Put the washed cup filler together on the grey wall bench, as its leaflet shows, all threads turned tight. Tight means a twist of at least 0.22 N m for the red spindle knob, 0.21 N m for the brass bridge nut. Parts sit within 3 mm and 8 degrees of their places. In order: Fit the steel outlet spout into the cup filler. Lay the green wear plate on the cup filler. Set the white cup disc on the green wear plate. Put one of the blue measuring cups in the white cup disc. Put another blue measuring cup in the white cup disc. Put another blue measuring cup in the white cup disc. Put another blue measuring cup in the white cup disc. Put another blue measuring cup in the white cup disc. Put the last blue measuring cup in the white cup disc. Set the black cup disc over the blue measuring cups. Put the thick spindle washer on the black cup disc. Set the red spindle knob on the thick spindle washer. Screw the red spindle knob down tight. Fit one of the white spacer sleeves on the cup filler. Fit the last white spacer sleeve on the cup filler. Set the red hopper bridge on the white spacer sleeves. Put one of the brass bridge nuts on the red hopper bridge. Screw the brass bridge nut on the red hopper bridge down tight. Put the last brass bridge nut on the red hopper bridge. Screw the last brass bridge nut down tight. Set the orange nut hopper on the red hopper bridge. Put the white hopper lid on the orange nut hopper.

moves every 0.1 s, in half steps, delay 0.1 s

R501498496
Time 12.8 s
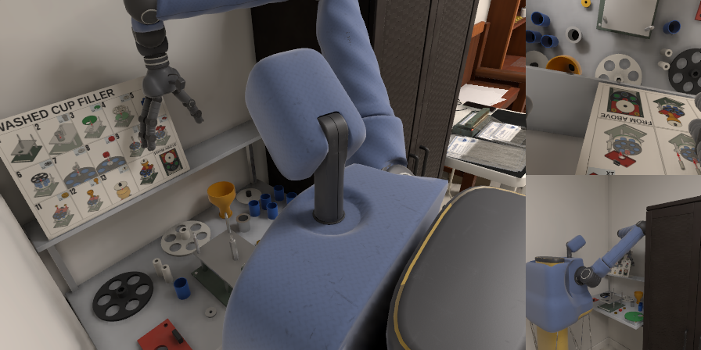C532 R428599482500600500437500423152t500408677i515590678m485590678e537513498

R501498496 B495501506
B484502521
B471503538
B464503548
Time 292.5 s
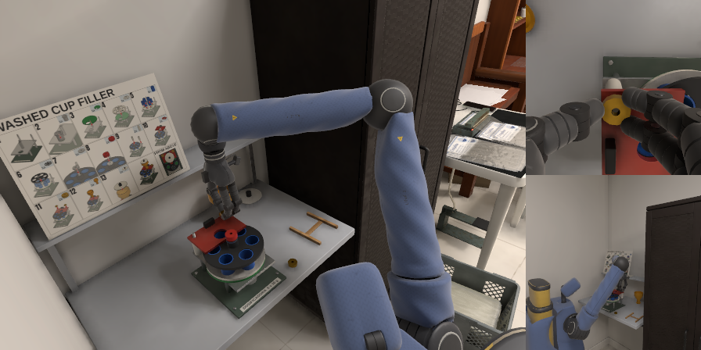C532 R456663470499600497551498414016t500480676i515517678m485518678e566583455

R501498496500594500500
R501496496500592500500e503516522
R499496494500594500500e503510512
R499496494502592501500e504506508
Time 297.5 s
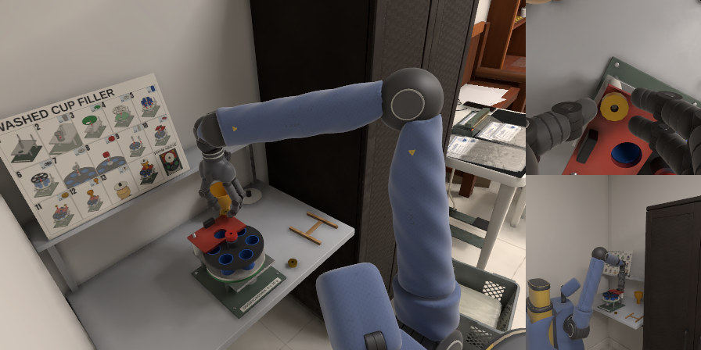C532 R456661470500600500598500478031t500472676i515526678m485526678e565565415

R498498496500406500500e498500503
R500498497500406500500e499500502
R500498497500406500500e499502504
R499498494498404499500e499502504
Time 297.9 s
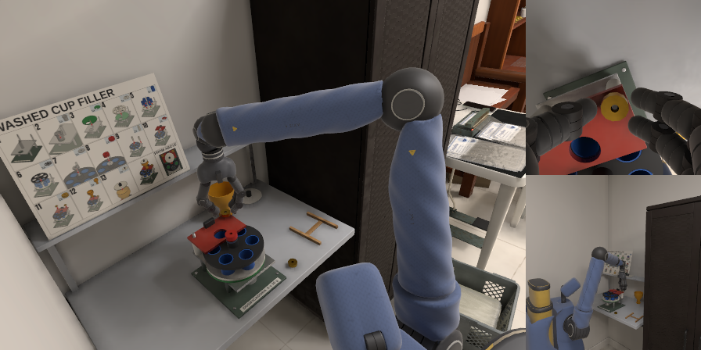C532 R456661470500600500587500549031t500472676i515526678m485526678e565565415

R499498494498406499500e498500503
R499498494500406500500e500500503
R501498496500406500500e502502504
R502500497500404500500e501502506
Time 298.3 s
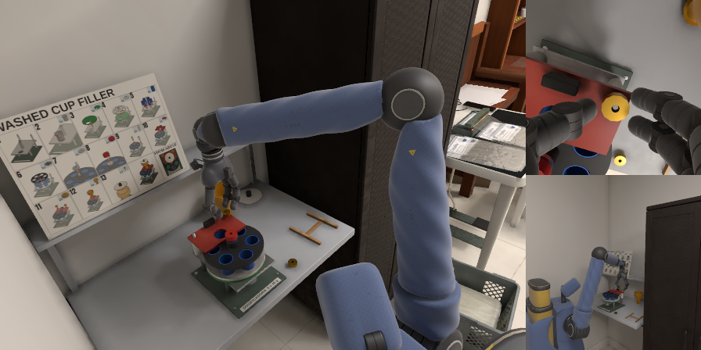C532 R456661469500600500533500594031t500472676i515526678m485526678e565564415

R500508497500402500500e500502507
R501514496500412500500e498502509
R501510496498448499500e498502509
R500500497500484500500
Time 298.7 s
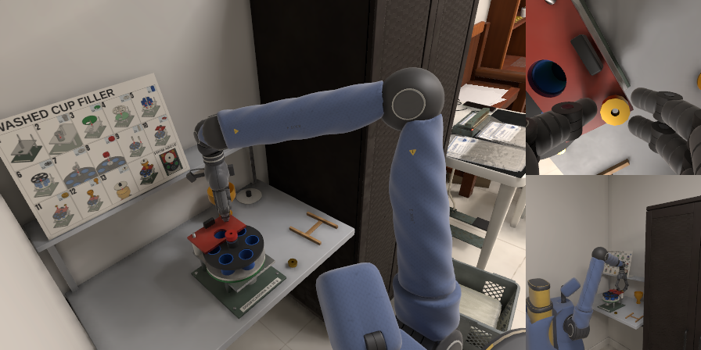C532 R456663469500600500475500597031t500472676i515526678m485526678e565565416

R498496499500498500500
hold
R500498497
Rt500504500i500496500m500496500
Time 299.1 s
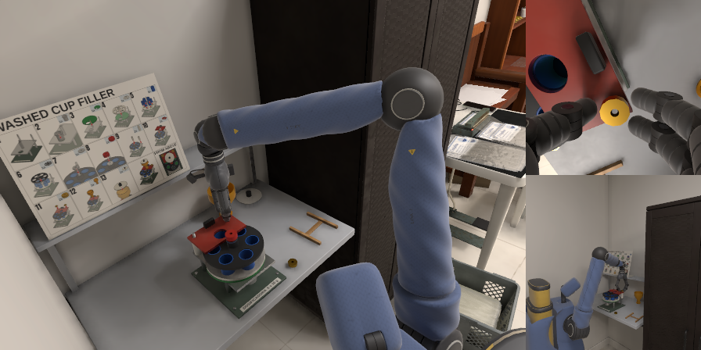C532 R456663469500600500474500596031t500472676i515526678m485526678e565565416

R500498497500504500500
R500498497502510501500t500504500i500496500m500496500e503508522
R500498497502518501500t500504500i500496500m500496500e507512538
R500498497500528500500t500504500i500496500m500496500e506516549
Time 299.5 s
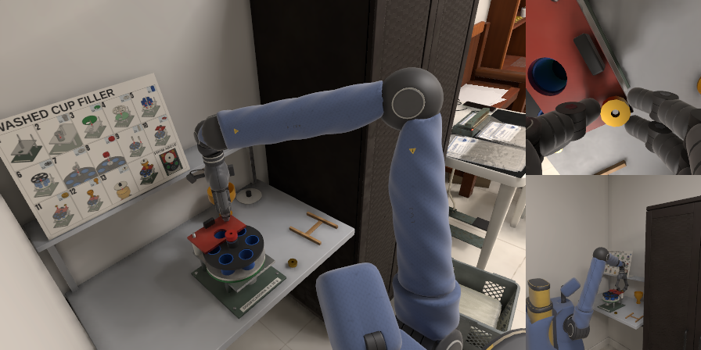C532 R456663469499600500481500598023t500476677i515522678m485522678e567566420

R500498497500544500500t500499500i500496500m500499500e501522563
R498498499501562498500i500496500m500501500
R498498499501582498500t500505498i500498499m500495498
R498496496500598500500t500514495i500493497m500490497
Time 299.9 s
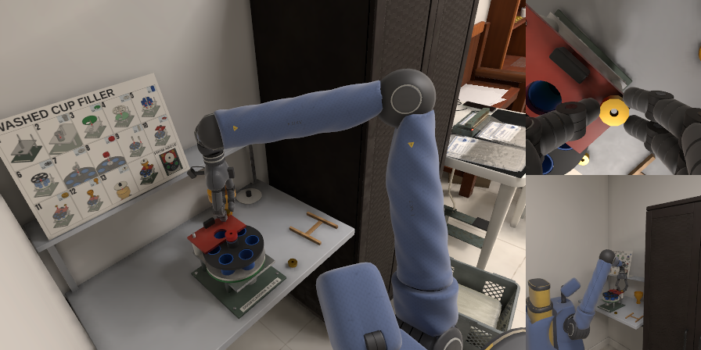C532 R456663469500600500527500596021t500476676i515518678m485522678e567570430

R498498499500604500500t500521492i500488495m500485495
R500498500500604500500i500486495m500485495
R498498499501604498500t500519492
R500498500501602498500
